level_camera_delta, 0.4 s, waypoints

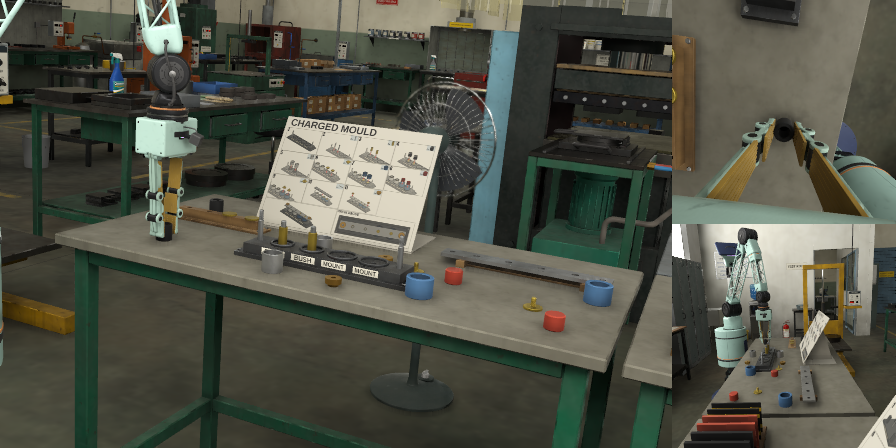R -355 444 1752, 0 100 0, -44 0 -90, 36. Base. Camera 481, 2 23 97, 100 -8 0

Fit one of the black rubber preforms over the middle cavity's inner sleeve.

R500491499500500500491
